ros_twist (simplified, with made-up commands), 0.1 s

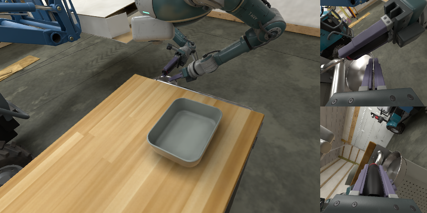R 62 -41 901, 92 40 0, 14 -32 -94, 30. L 33 -39 844, 31 -76 -57, -93 -12 -35, 4. Camera 419 609 1395, -30 -66 -69, -84 53 -14

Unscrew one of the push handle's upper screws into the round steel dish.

right_twist: {linear: {x: 0.005, y: 0.006, z: 0.000}, angular: {x: -1.73, y: -0.72, z: -0.07}}
right_gripper: {position: 0.000}
left_twist: {linear: {x: 0.000, y: 0.000, z: 0.000}, angular: {x: 0.00, y: 0.00, z: 0.00}}
left_gripper: {position: 0.000}
